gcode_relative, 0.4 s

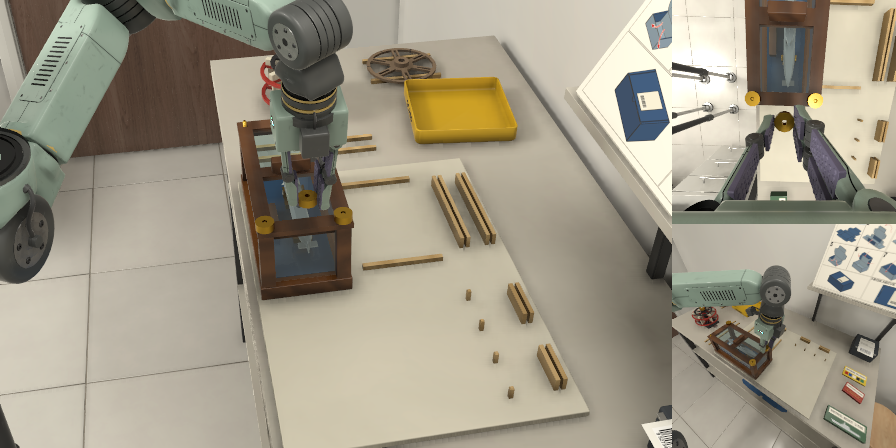R 610 1 206, 0 17 -99, 100 1 0, 24. Base. Camera 458 -913 891, 16 76 -62, 98 -20 0

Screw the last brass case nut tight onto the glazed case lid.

G91 G1 X-12.9 Y76.7 Z-0.5 A-0.1 B0.2 C15.2 S0.0
